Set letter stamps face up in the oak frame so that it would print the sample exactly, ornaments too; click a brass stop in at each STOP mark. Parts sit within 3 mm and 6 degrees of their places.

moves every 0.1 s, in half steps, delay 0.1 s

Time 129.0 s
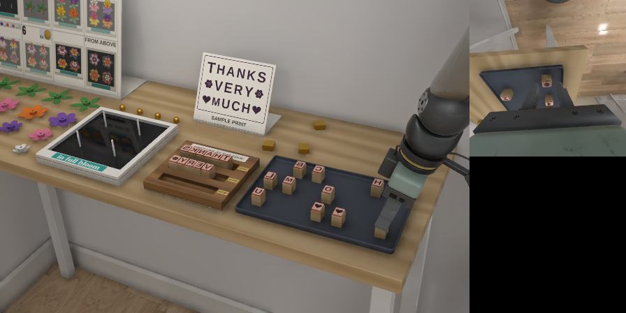C533 R555672450474596513456500410035e599536411

R503524501498500501500
R500514500
hold
hold
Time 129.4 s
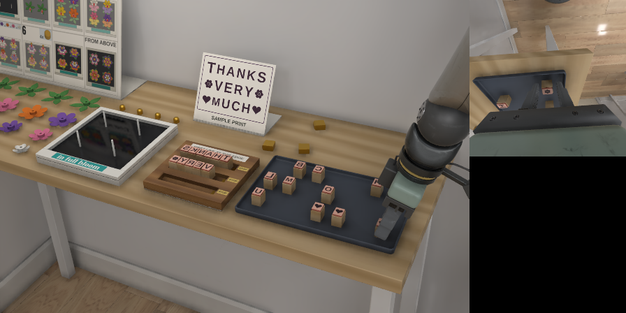C533 R556677450473596512456499410035e599538419

hold
R500500500500500500465
hold
hold
hold
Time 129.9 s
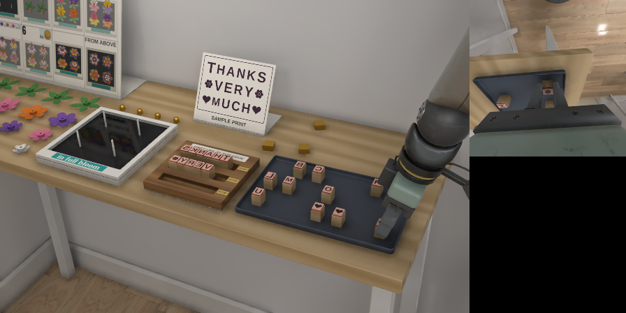C533 R556677450473596512456499410021e599538419

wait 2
R500488500
R499472503
R488452507
R472442517
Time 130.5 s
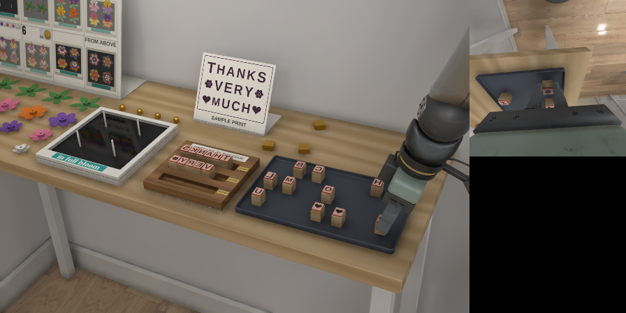C533 R556674450473596512456499410021e599537414

R446458532
R423484549
R410498556
R408500555
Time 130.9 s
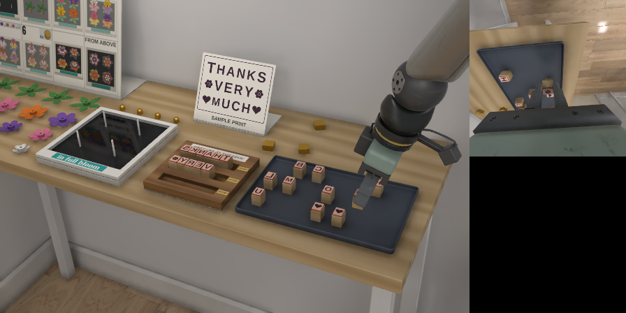C533 R544665457474596512456499410021e594537408

R408500555503502501500
R408500555
R410500554500502500500
R410500554
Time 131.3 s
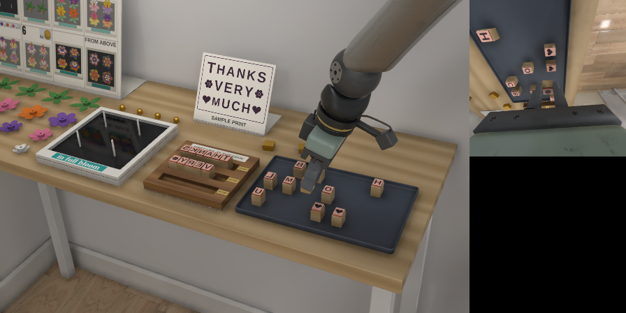C533 R523665470474596513455500410021e579544414

R408500555
R408498555
R410500554501502502500
R413502553
